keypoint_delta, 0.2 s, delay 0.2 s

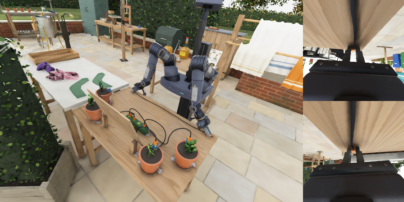R -125 743 1235, -54 71 46, -64 0 -77, 15. L 485 743 708, 54 71 -46, 66 0 76, 15. Base. Camera 759, 5 57 82, 100 -8 0

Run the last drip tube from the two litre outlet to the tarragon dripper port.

R500463490496508484514506507 L483462505485507495505507516 B500500500
